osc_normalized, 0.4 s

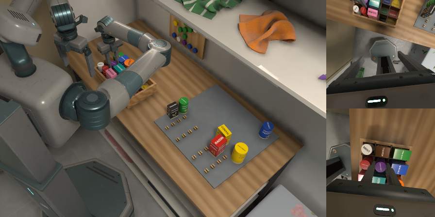R 572 65 98, 0 -1 -100, 92 -39 0, 38. L 284 12 339, 0 0 -100, 0 -100 0, 128. Base. Camera -333 -711 1177, 55 28 -79, 46 -89 0

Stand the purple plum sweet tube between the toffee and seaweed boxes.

[-0.001, 0.005, 0.000, 0.000, 0.000, 0.000, 0.17, 0.000, 0.000, 0.000, 0.000, 0.000, 0.000, -1.00, 0.000, 0.000, 0.000]
